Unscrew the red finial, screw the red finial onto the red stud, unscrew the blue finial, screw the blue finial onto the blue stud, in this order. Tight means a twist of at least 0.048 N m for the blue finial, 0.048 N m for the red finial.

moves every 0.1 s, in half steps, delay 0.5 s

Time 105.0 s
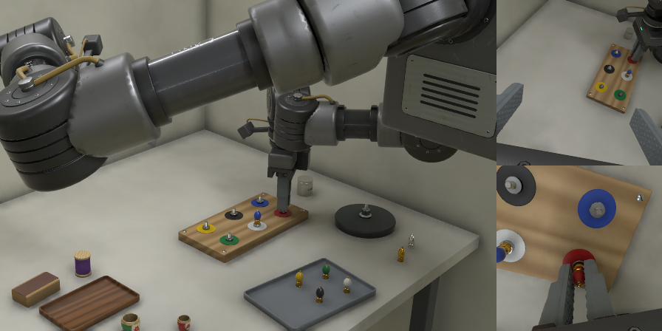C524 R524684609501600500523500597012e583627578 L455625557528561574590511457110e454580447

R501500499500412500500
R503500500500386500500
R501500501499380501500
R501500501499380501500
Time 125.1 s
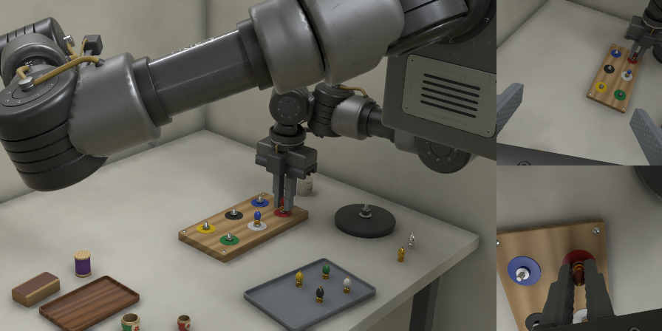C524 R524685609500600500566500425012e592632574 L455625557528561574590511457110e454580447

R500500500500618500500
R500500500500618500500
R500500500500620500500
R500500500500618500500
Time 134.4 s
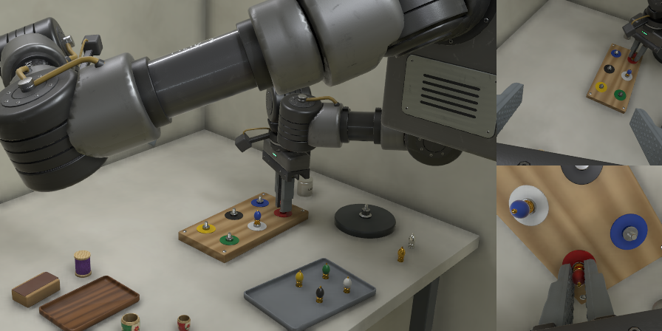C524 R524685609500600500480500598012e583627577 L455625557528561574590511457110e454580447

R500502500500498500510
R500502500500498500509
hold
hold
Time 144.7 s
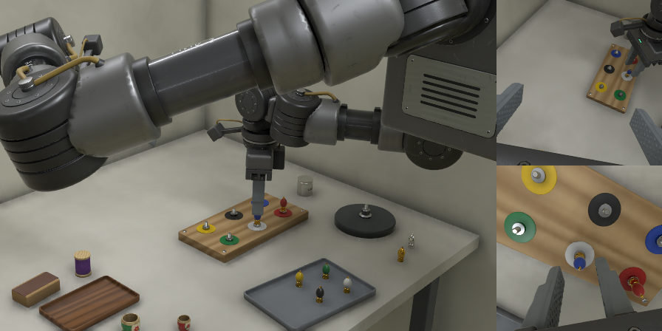C524 R511679595500600500504500600033e583628572 L455625557528561574590511457110e454580447

R501500501503500500467
hold
R500500500500500500500
hold
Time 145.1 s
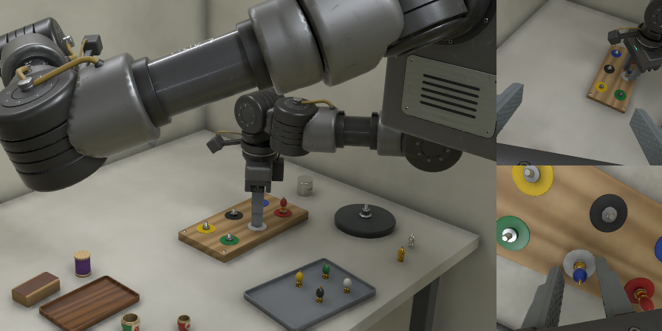C524 R511685595500600500504500600033e582628570 L455625557528561574590511457110e454580447

hold
hold
hold
hold
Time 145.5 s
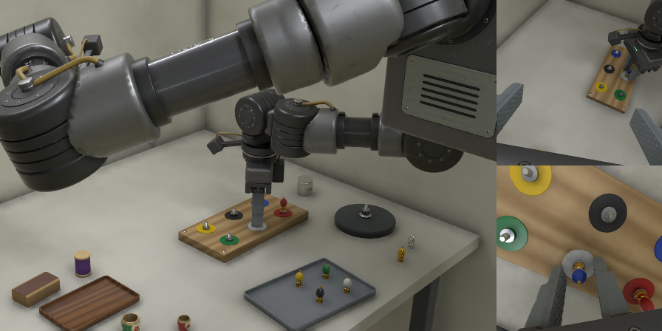C524 R512685595500600501504499600015e583629570 L455625557528561574590511457110e454580447

R500498500500454500500
R500498500500408500500
R500498500500382500500
R500498500500380500500
R500498500500382500500
R500498500500382500500
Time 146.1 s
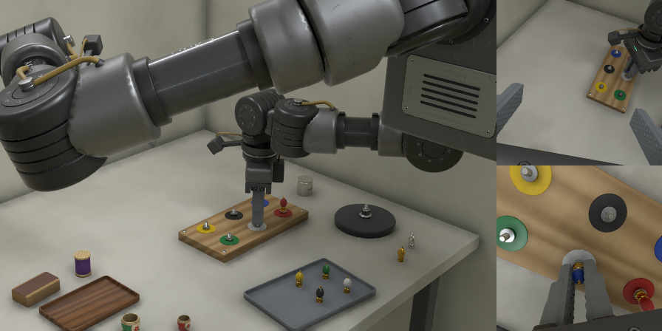C524 R512685595500600500504500600011e582628570 L455625557528561574590511457110e454580447

R500498500500382500500
R500496500500382500500
R500496500500382500500
R501496499500382500500e490492509
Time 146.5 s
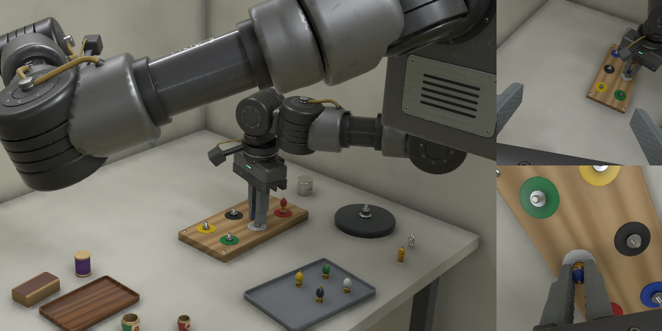C524 R511685595500600500429500571011e585630570 L455625558528561574590511457110e454580447

R501494499500380500500
R501494499500380500500
R501494499501382499500
R501494499503382500500
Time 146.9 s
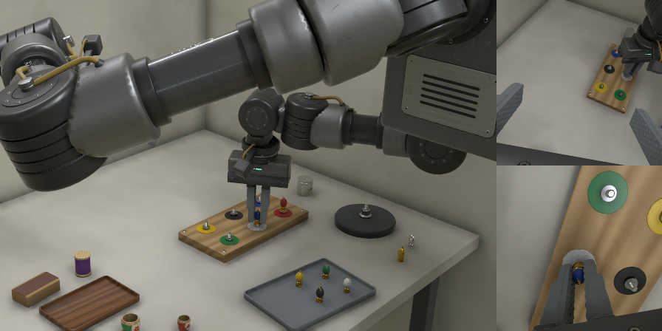C524 R511685595500600500400500506011e585630571 L455625558528561574590511457110e454580447

R501494499500380500500
R501494499500382500500
R501494499500382500500
R500494500500382500500
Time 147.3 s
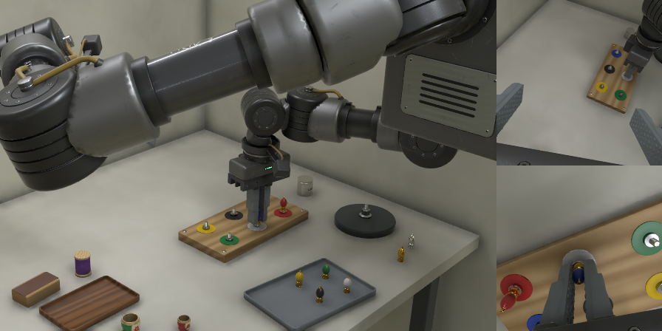C524 R511685595500600499436499423011e583628573 L455625558528561574590511457110e454580447

R501494499500382500500e482482524
R501494499501382501500e492492509
R500494500501380501500e499500499
R500494500501382501500e500502494
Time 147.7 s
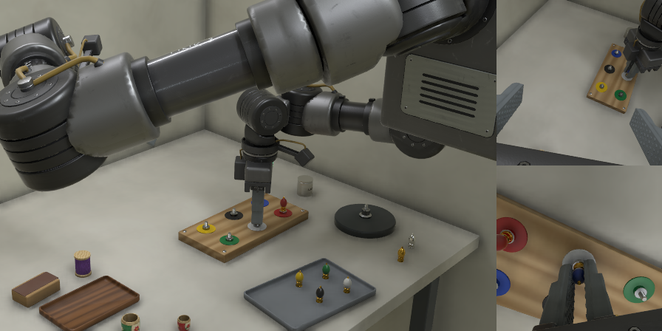C524 R511685595500600499514499401012e579625578 L455625558528561574590511457110e454580447

R500494500500382500500e500502494
R500494500500382500500e497500497
R500494500500382500500e497498500
R500494500501382501500e497498500
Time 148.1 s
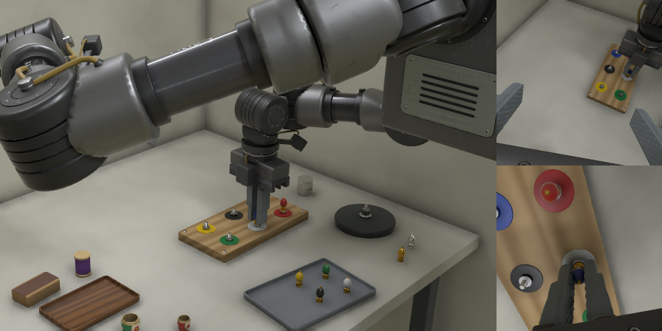C524 R511685595500600499583499444012e577622581 L455625558528561574590511457110e454580447

R500494500501380501500e499500499
R500494500500388500500e499502496
R500494500500428500500
R500494500500470500500
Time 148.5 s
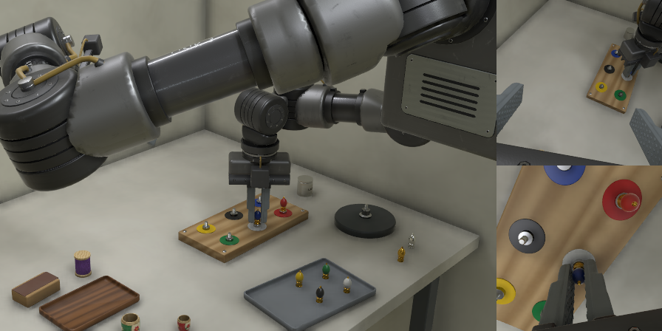C524 R511685595501600499599499514012e577623581 L455625558528561574590511457110e454580447

hold
hold
R500494500501500501510
hold
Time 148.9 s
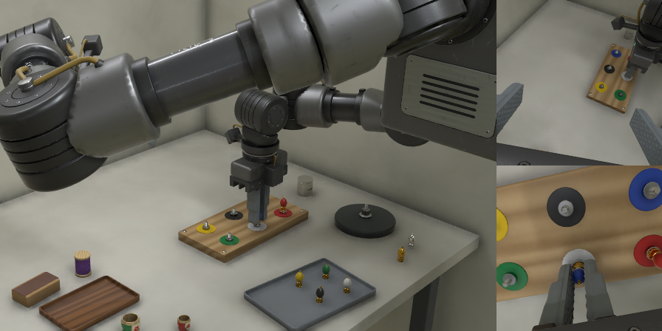C524 R511685595501600500558500582012e577623581 L455625558528561574590511457110e454580447

hold
hold
R501502499499508499500
R500502500499546499500
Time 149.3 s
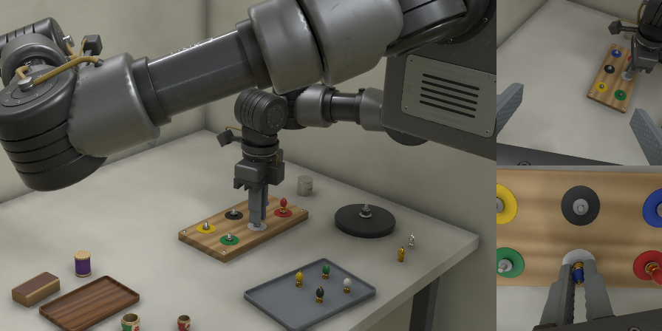C524 R512685595501600500547500589011e577622581 L455625558528561574590511457110e454580447

R500500500500590500500
R503500500501614501500
R503500497501618501500
R501500499500620500500
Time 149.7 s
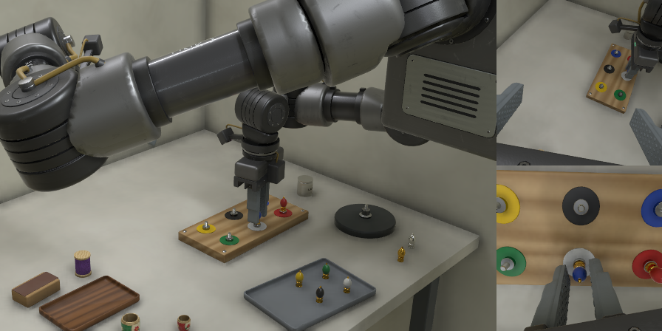C524 R511684595500600501546499589022e577622581 L455625557528561574590511457110e454580447

R500500500500620500500
R500500500500618500500
R500500500500618500500
R500500500500618500500
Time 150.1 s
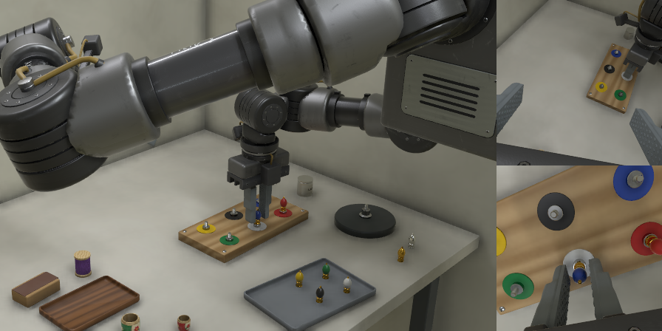C524 R511684595500600500589500545022e580626576 L455625557528561574590511457110e454580447

R500500500501618499500
R500500500501618499500
R500502500501618501500
R500502500501618501500
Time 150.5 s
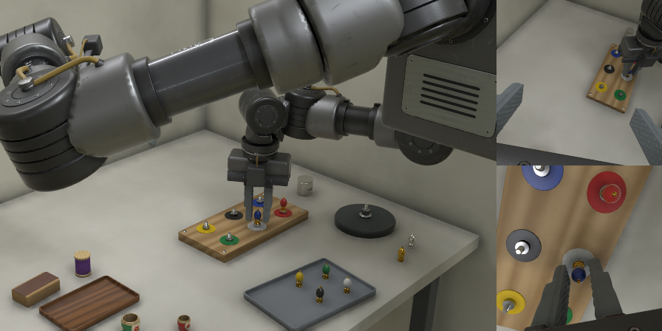C524 R511684595500600499596499474022e583628573 L455625557528561574590511457110e454580447

R500500500500620500500
R500498500500620500500
R500500500500618500500
R500500500500618500500
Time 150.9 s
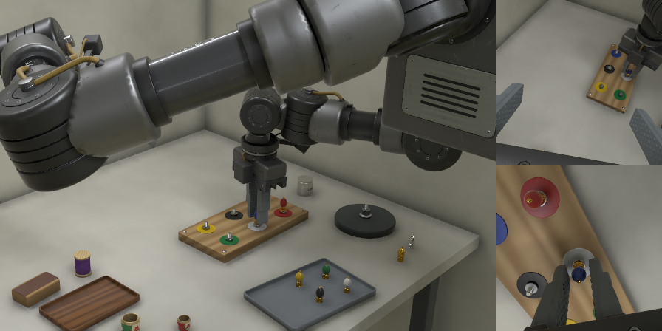C524 R511684595500600499536499407022e585630571 L455625557528561574590511457110e454580447

R500500500500618500500
R500500500500618500500
R500500500500618500500e492496499
R500500500500620500500
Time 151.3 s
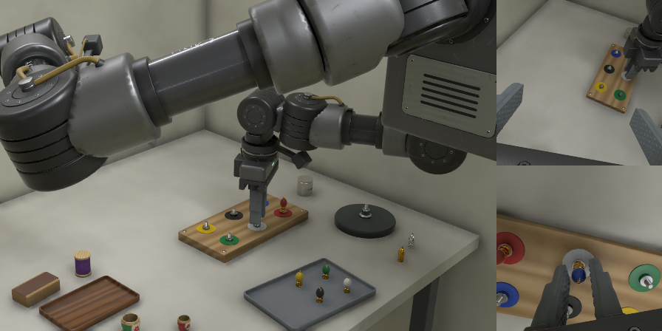C524 R511684595500600500454500411022e585630570 L455625557528561574590511457110e454580447

R501500501500620500500e499500501
R501500501500618500500e501500501
R503502500500618500500e504502502
R500500500500620500500e500500500
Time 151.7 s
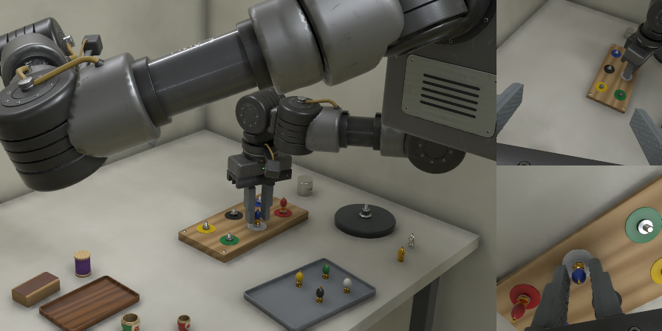C524 R511684595499600500407499464022e583629570 L455625557528561574590511457110e454580447

R500500500500620500500e501500501
R500498500500620500500e500498500
R500500500500610500500e500500500
R500500500500572500500
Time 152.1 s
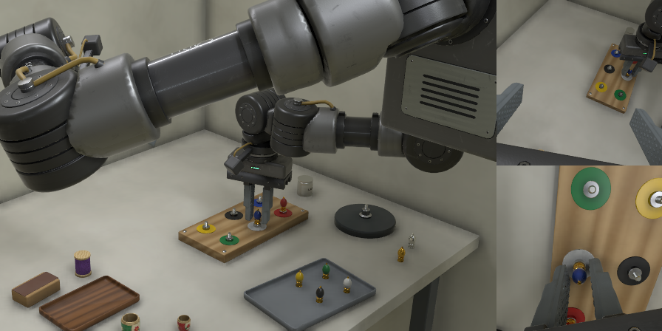C524 R512685595500600500416500554022e583629570 L455625557528561574590511457110e454580447

R500500500500530500500
hold
R500500500500500500479
hold
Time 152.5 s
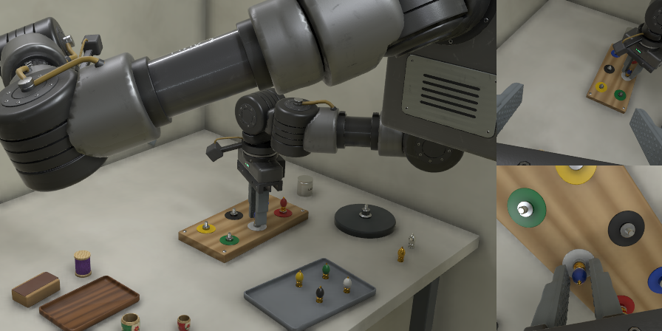C524 R512685595500600500474500597022e583628570 L455625557528561574590511457110e454580447

hold
hold
R501500499500492500500
R500500500500454500500
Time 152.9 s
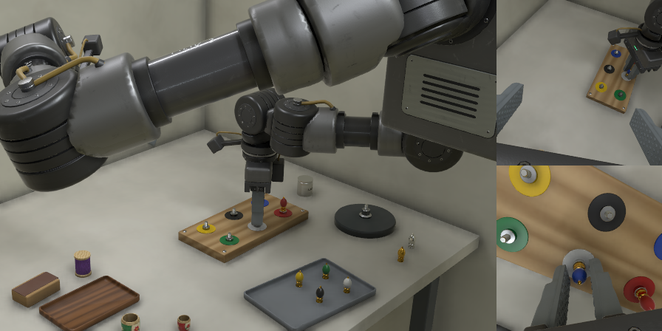C524 R511685595500600500506500600022e582628570 L455625557528561574590511457110e454580447

R500498500500412500500
R500498500500388500500
R500496500500384500500
R500496500500384500500
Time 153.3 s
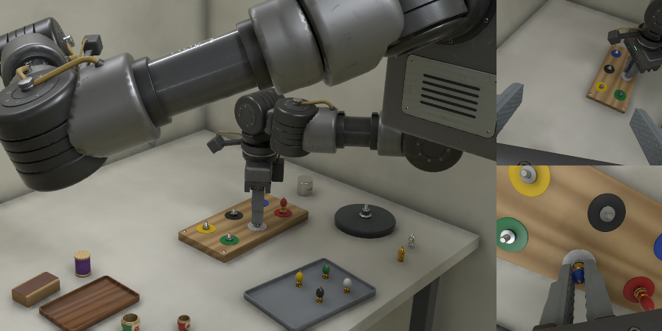C524 R511685595500600500506500600012e582628570 L455625557528561574590511457110e454580447

R500494500500384500500
R500494500500382500500
R500494500500382500500
R500494500500382500500
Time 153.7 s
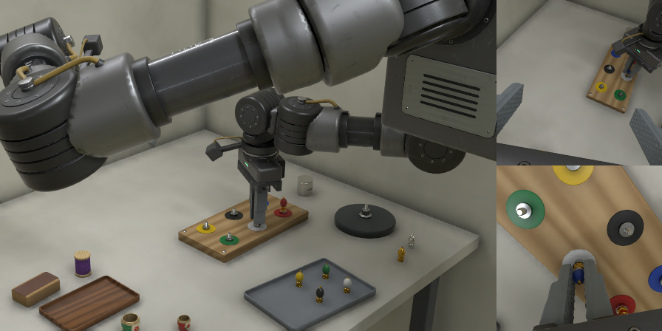C524 R511685595500600500457500590011e584629570 L455625557528561574590511457110e454580447

R500494500500382500500
R500494500500384500500
R500494500500384500500
R500494500501384501500e485490513
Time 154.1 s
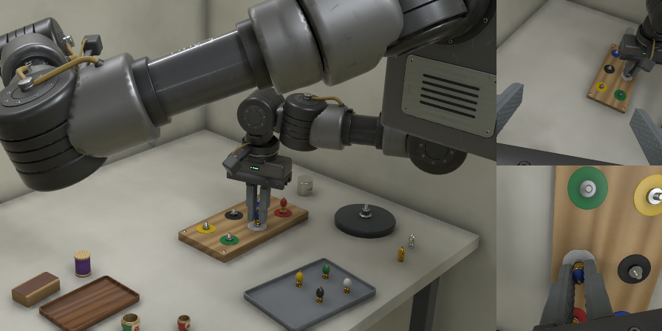C524 R511685595500600500402500520011e585630570 L455625558528561574590511457110e454580447

R500494500501382501500
R500494500500384500500
R500494500501382499500
R500494500501384499500
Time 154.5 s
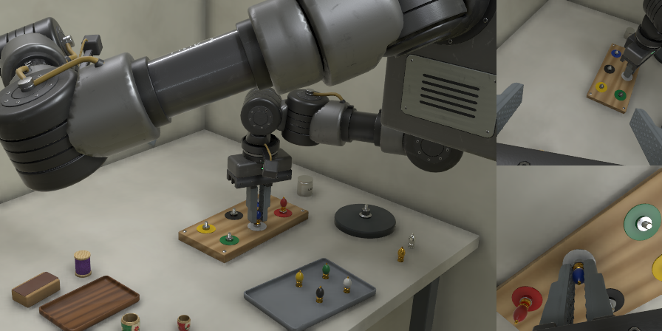C524 R511685595500600500419500441011e584629571 L455625558528561574590511457110e454580447

R500494500501384501500
R500494500500384500500
R500494500500382500500e486484520
R500494500500382500500e494492508
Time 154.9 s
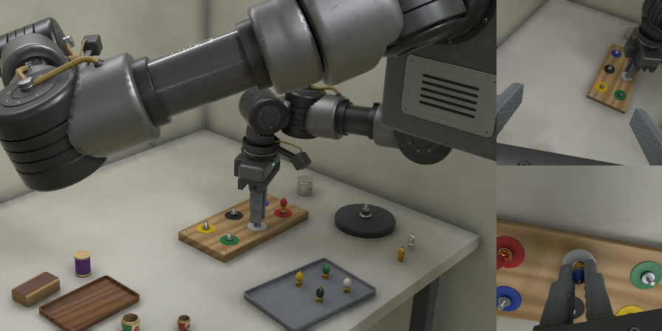C524 R511685595500600499489499401011e581626575 L455625558528561574590511457110e454580447

R500494500501382501500e499500499
R500494500500382500500e496498501
R501494499500382500500e496498498
R501494499500382500500e499500499
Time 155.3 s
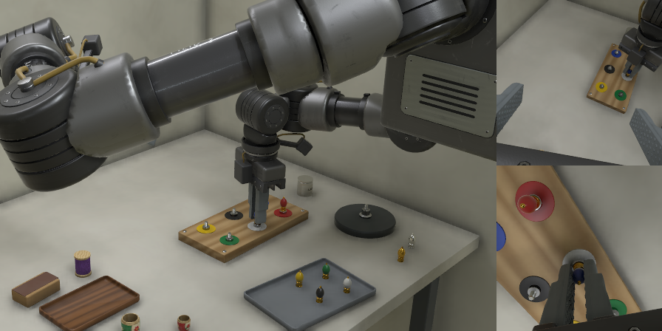C524 R511684595500600499565499424012e577623580 L455625558528561574590511457110e454580447

R501494499500382500500e500502494
R501494499500382500500e500502494
R501494499500390500500e500502494
R501494499500428500500
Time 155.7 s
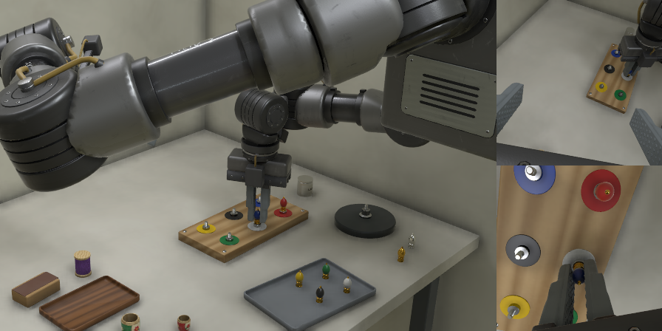C524 R511684595501600500599499486012e577623581 L455625558528561574590511457110e454580447

R501494499500470500500
hold
hold
R501494499500502500510
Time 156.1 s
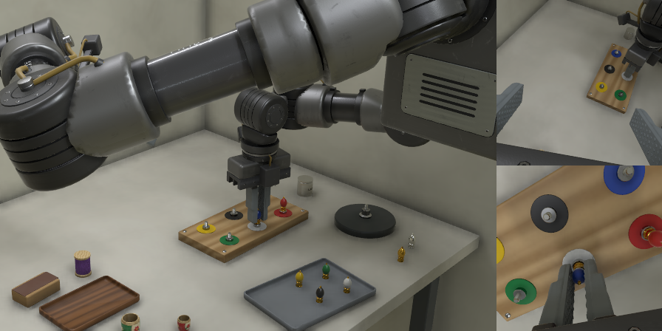C524 R511684595501600500571499571012e577623580 L455625558528561574590511457110e454580447

hold
hold
R501500499
R501502501500508500500
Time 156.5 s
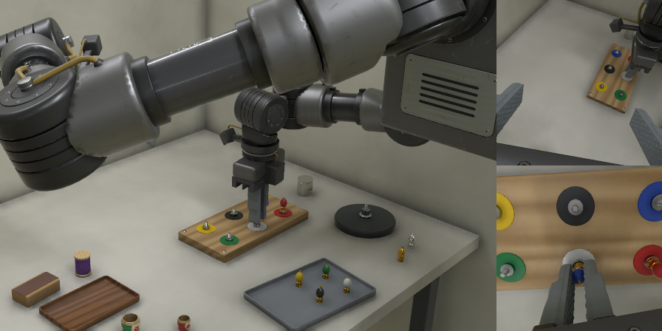C524 R511684595501600500553499585012e577622581 L455625558528561574590511457110e454580447

R500502503500546500500
R500502500500590500500
R501500499500614500500
R503500497500618500500
